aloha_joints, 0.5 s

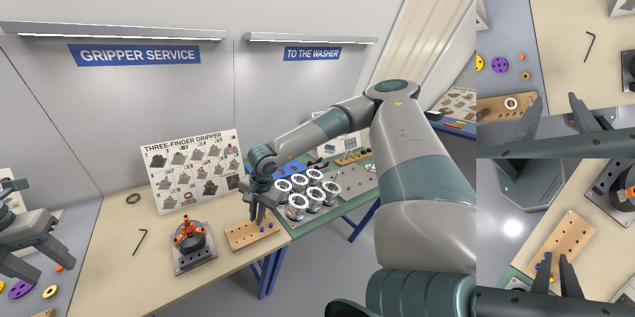R joints 116 49 -125 138 -89 68 146, 422 -238 87, 0 0 -100, 88 47 0, 16. L joints 104 61 -95 129 -81 91 -111, 460 294 161, 0 0 -100, 0 -100 0, 54. Torso joints 663. Base. Camera 136 -36 586, 75 -34 -57, -41 -91 0
[1.811, 1.058, -1.666, 2.259, -1.409, 1.581, -1.943, 0.42, 2.025, 0.853, -2.181, 2.402, -1.560, 1.179, 2.541, 0.13, 0.663, 0.000, 0.000, 0.000]

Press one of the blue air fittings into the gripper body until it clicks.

[1.813, 1.057, -1.665, 2.258, -1.407, 1.583, -1.943, 0.42, 1.848, 0.941, -2.148, 2.419, -1.739, 1.216, 2.507, 0.13, 0.662, 0.000, 0.000, 0.000]
